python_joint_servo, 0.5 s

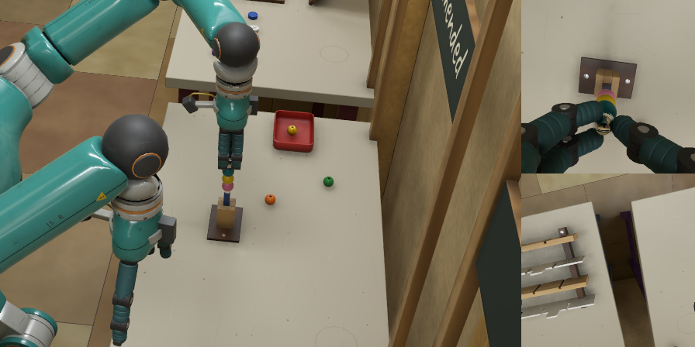R joints 166 73 -98 77 122 -115 -50, 498 -263 307, 0 0 -100, 0 100 0, 126, tips 0 -75 146, 12 74 147, -12 74 147. L joints 154 71 -100 97 -60 93 158, 511 179 165, 1 0 -100, -23 97 0, 5, tips 0 11 145, 12 -12 146, -12 -11 146. Torso joints 311. Base. Camera 741 -940 1150, -11 74 -66, 97 22 8
right.servo_j([2.895, 1.282, -1.709, 1.337, 2.138, -2.008, -0.868])
right.gripper.move(0.126)
right.move_thumb(0.000, -0.075, 0.146)
right.move_index(0.012, 0.074, 0.147)
right.move_middle(-0.012, 0.074, 0.147)
left.servo_j([2.696, 1.236, -1.739, 1.684, -1.044, 1.619, 2.758])
left.gripper.move(0.005)
left.move_thumb(0.000, 0.011, 0.145)
left.move_index(0.012, -0.012, 0.146)
left.move_middle(-0.012, -0.011, 0.146)
torso.move(0.311)
base.move(0.000, 0.000, 0.000)

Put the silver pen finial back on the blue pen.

right.servo_j([2.894, 1.282, -1.709, 1.338, 2.138, -2.007, -0.868])
left.servo_j([2.584, 1.233, -1.584, 1.669, -1.100, 1.690, 1.693])
left.gripper.move(0.000)
left.move_thumb(0.000, 0.003, 0.143)
left.move_index(0.012, -0.005, 0.144)
left.move_middle(-0.012, -0.005, 0.144)
